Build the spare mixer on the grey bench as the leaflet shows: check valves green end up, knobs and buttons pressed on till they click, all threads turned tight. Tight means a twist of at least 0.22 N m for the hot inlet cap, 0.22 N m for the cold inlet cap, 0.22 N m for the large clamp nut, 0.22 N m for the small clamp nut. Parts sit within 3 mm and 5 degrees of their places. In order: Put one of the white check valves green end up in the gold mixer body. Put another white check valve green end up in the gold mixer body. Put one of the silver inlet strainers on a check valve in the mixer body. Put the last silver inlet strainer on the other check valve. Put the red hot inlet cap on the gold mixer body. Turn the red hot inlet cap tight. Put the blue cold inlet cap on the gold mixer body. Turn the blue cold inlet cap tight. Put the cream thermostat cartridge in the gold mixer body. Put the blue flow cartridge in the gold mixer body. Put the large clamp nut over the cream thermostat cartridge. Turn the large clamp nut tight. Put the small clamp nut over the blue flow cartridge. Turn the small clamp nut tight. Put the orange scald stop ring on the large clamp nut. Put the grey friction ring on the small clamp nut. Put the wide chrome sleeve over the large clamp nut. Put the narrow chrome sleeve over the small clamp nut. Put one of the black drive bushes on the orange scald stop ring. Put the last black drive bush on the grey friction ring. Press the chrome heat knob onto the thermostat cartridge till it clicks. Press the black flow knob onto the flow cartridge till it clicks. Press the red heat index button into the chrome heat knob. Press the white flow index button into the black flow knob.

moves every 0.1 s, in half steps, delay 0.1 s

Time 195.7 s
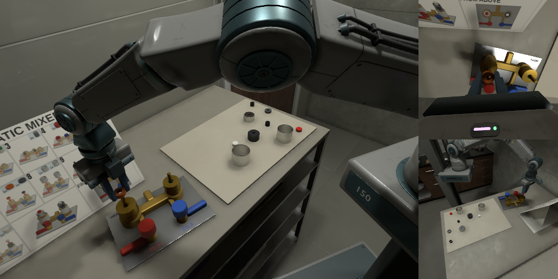C538 R436612347500600500562500579027e512517320

hold
R500500500
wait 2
R498510501
R499520503
R499524503
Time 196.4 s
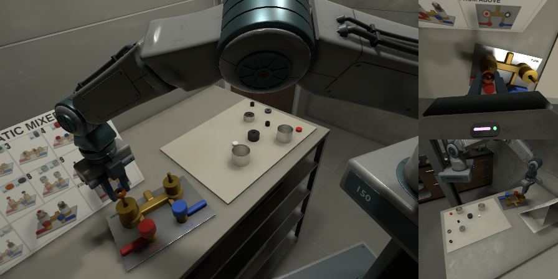C538 R435613347500600500562500579027e512518321

R501524502
R500530500
R500538500
R500534500
R500524500
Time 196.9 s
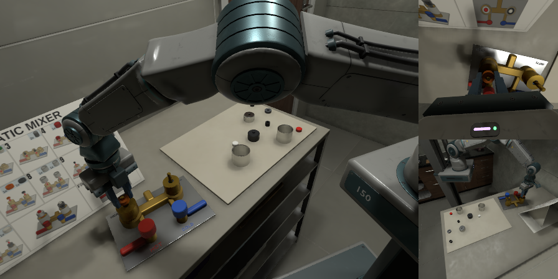C538 R435620348500600500562500579027e510523321

hold
hold
R500504500500500500513
hold
hold
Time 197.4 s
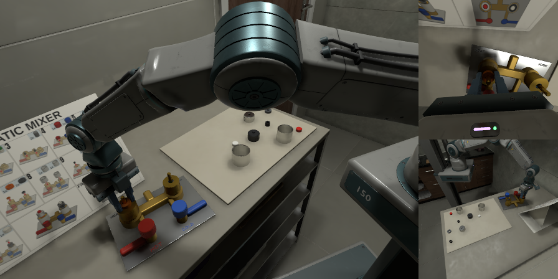C538 R435623348500600500562500579039e510524321

hold
R500502500
R500488500
R501470502
R504448505
R513438514
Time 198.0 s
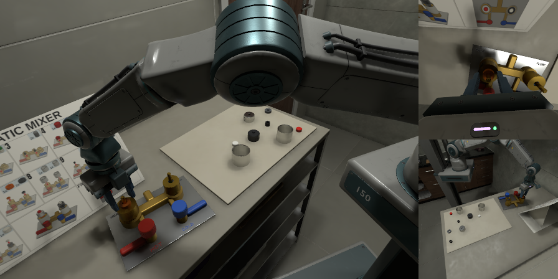C538 R435619348500600500562500579040e510523321

R534446535
R557464559
R571486575500502500500
R576500581500502500503e523456525
R579508582502504499500
